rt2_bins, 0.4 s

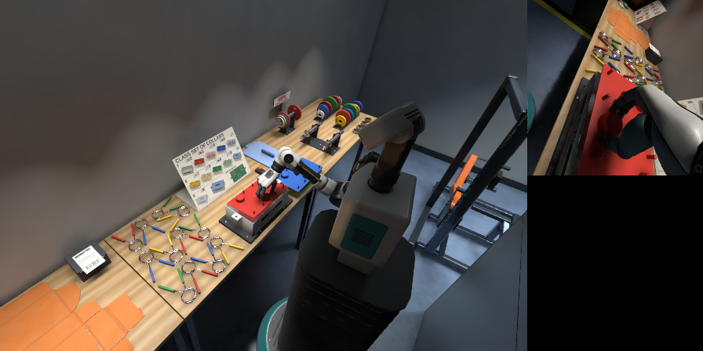R 425 -222 148, 2 5 -100, 41 91 5, 36, tips 15 22 124, 24 73 126, 5 71 126, -10 43 56, -22 41 51. Base. Camera 42 648 1099, 32 -69 -65, -88 -46 5

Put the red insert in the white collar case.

0 130 125 118 128 128 128 200 128 128 128 128 128 128 128 128 128 128 128 128 128 128 128 128 128 128
